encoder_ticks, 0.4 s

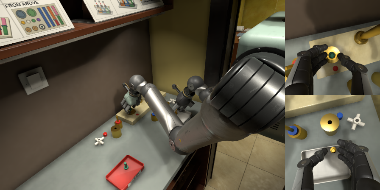R joints 16 29 -59 120 68 -92 88, 490 -151 41, 50 -5 -87, -6 -100 2, 26, tips 0 -23 145, 23 21 146, 0 21 147, -23 21 146. L joints 27 -11 -22 80 24 -79 77, 691 14 69, 48 -12 -87, -23 -97 1, 26, tips 0 23 145, 23 -21 147, 0 -21 147, -23 -21 147. Torso joints 808. Base. Camera 13 564 664, 62 -60 -51, -73 -68 -9
2235,2383,1376,3415,2816,1006,3053,26,0,-23,145,23,21,146,0,21,147,-23,21,146,2360,1922,1800,2958,2317,1146,2927,26,0,23,145,23,-21,147,0,-21,147,-23,-21,147,808,0,0,2048

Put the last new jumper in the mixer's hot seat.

2234,2381,1378,3415,2817,1007,3050,26,0,-23,145,23,21,146,0,21,147,-23,21,146,2360,1922,1799,2958,2318,1145,2928,6,0,10,143,23,-22,147,0,-12,145,-23,-21,147,808,0,0,2048
